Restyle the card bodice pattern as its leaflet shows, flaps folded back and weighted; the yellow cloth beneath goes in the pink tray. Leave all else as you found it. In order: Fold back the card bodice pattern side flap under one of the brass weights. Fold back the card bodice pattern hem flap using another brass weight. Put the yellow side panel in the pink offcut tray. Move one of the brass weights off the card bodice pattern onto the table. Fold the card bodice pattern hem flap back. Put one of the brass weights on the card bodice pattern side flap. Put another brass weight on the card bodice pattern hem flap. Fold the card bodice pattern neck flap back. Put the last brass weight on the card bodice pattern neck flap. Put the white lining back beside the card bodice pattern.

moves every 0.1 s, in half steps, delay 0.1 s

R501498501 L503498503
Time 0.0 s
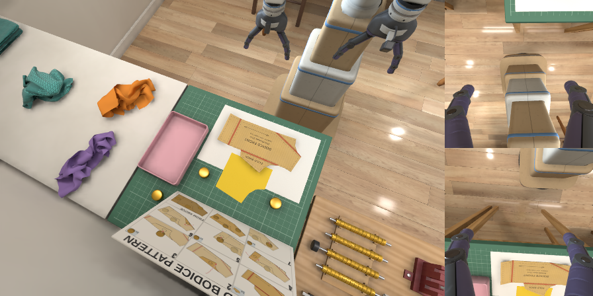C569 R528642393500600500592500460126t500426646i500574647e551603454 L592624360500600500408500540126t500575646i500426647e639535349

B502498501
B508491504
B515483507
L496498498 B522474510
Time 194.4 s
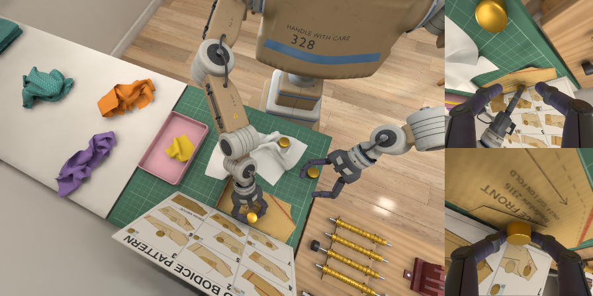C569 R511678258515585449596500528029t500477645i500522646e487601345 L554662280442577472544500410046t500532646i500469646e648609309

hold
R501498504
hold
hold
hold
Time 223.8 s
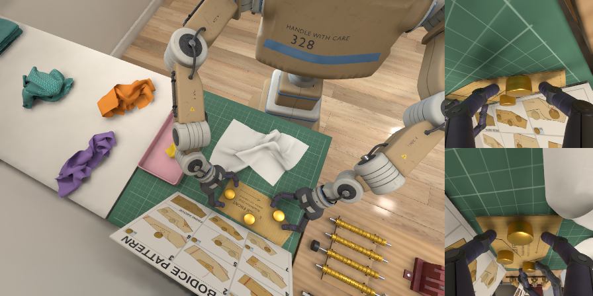C569 R492678276538588473558500581064t500459646i500540647e471598352 L533679259439574474539500408056t500537646i500464646e618616313

R498466508501498502500 L511468505502508499500
R497448521502496503500 L515450512501516497500
R497438543504494507500 L518442524501526494500
R499444570506494508500 L518448541500536493500
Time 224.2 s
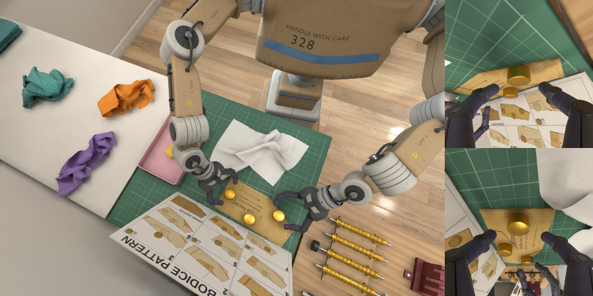C569 R492671279537589474557500582064t500459646i500540647e469594353 L535672260438575479532499405056t500537646i500464646e619613312

R503464594507492510500e453448548 L513464559499538491500
R506480609508490512500e454456553 L511480570501538490500
R508484613509490511500e458466552 L511486574502538492500
R506488614509490511500e461472553 L511488577502538492500
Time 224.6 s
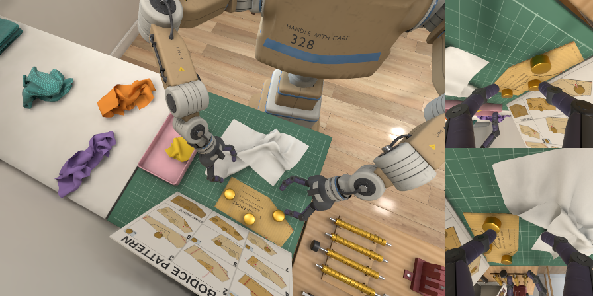C569 R492664298531593479552502585064t500459646i500540647e459583364 L537666272439579495505498400056t500537646i500464646e622605311

R505496612508492509500e466480549 L511488574502538492500
R505510612508492509500 L513492573502538492500
R507526611509490511500 L516500574502538492500
R506536595508490509500e477526520 L520506566500536493500
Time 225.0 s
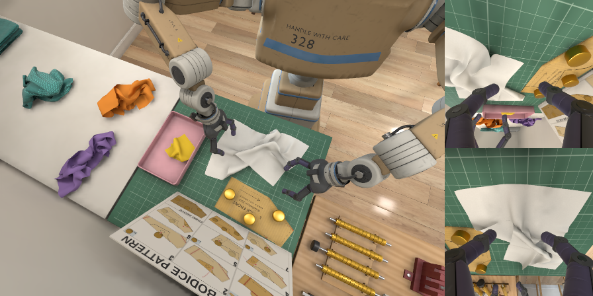C569 R492665320526595485547501588064t500459646i500540647e450578376 L539665287445583511479498402056t500537646i500464646e623602311

R505534572507492507500 L523512557500532493500
R503524544 L518512538501522494500
R503510522502498503500
hold
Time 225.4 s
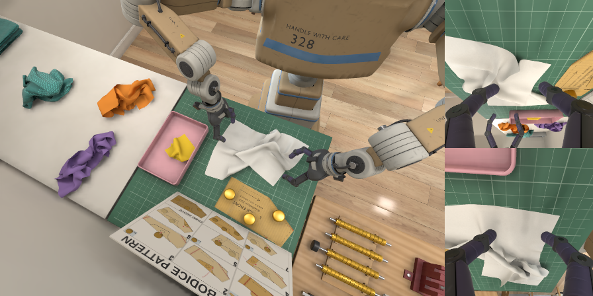C569 R493672333522597489543500590064t500460646i500540647e446582381 L543667297451585521460500408056t500537646i500464646e624601310

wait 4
R503498501
hold
hold
hold
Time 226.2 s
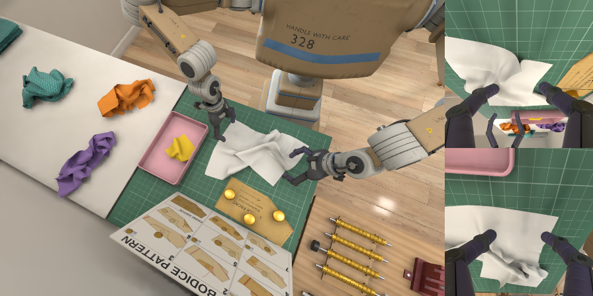C569 R493672333522597489543500590064t500460646i500540647e446582380 L543667297452585521460500408056t500537646i500464646e623601311

R504514502 L498516508500506500500
R507528503 L496536515500512500500
R504532502 L495544518500510500500
R502524503 L499538513500506500500
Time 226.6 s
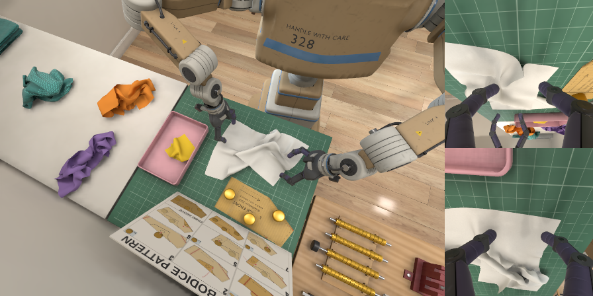C569 R493676333522597490543500590064t500460646i500540647e446584379 L542672298453585524455500410056t500537646i500464646e621603311

R502518503 L501534509500504500500
R504510502 L502524503
L504512502
hold
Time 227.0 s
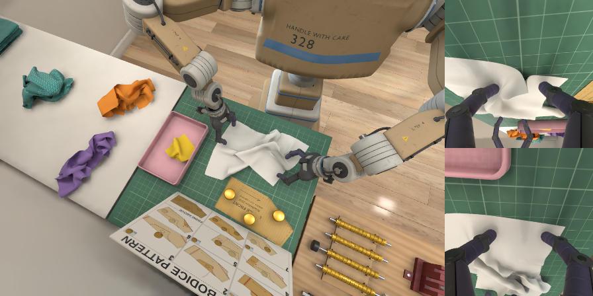C569 R493680333522597489543500590064t500460646i500540647e446587378 L541679299454585525453501412056t500537646i500464646e619608312

R501498502 L502498503
hold
Rt500505500i500495500 Lt500495500i500505500
hold
Rt500505500
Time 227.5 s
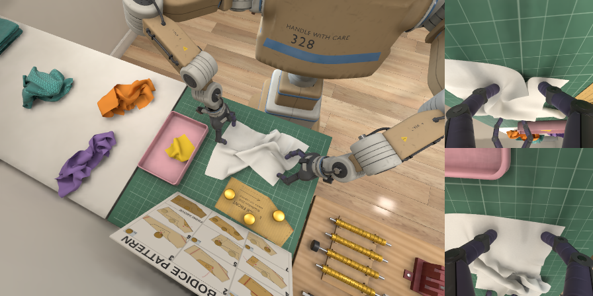C569 R493680333522597490543500590061t500462646i500539647e446587378 L541679300453585525453500412052t500534646i500465646e619608312

Rt500505500i500495500 Lt500496500i500504500
Rt500505500i500495500 Lt500496500i500504500
Rt500505500i500495500 Lt500496500i500504500
Rt500505500i500495500 Lt500496500i500504500
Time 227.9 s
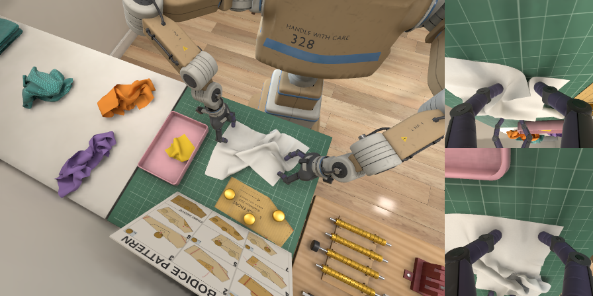C569 R493680333522597490543500590050t500469646i500535647e446587378 L541679300453585525453500412041t500529646i500471646e619608312

Rt500505500i500495500 Lt500496500i500504500
Rt500505500i500495500 Lt500496500i500504500
Rt500505500i500499500 Lt500496500i500504500
Rt500505500i500501500 Lt500496500i500504500
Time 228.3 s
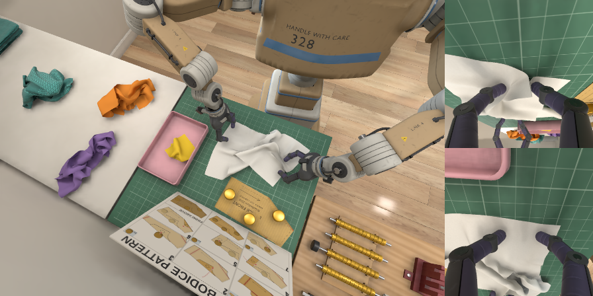C569 R493680333522597490543500590041t500474646i500532647e446587378 L541679300453585525453500412033t500525646i500475646e619608312

Rt500505500 Lt500496500i500504500
Rt500505500 Lt500496500i500504500
Rt500505500 Lt500496500i500498500
Rt500505500 Lt500496500
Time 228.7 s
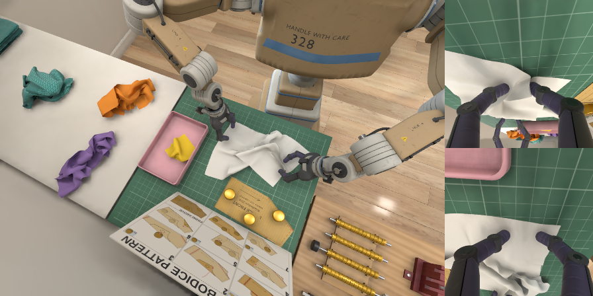C569 R493680333522597489543500590036t500480646i500532646e446587378 L541679299453585525453500412024t500520646i500479646e619608312

Rt500505500 Lt500496500
Rt500505500 Lt500496500
Rt500505500 Lt500496500
Rt500505500 Lt500496500
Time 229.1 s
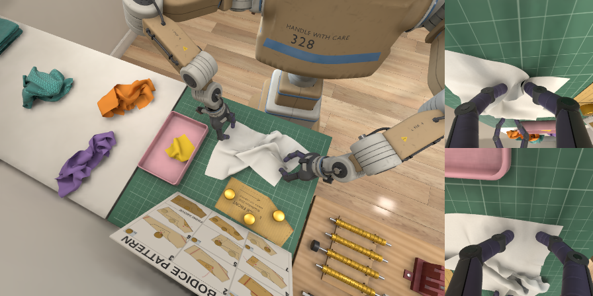C569 R493680333522597489543500590029t500486646i500532646e446587378 L541679299453585525453500412022t500514646i500476646e620608312

Rt500505500 Lt500496500
Rt500505500 Lt500496500
Rt500505500 Lt500496500
Rt500505500 Lt500496500
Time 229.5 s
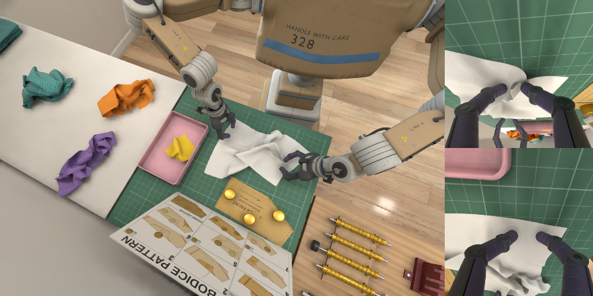C569 R493680333522597489543500590024t500492646i500533647e446587378 L541679299453585525453500411017t500509646i500476646e620608312

Rt500505500 Lt500496500
Rt500505500 Lt500496500
Rt500504498i500494499 Lt500496500
Rt500511494i500481496 Lt500496500
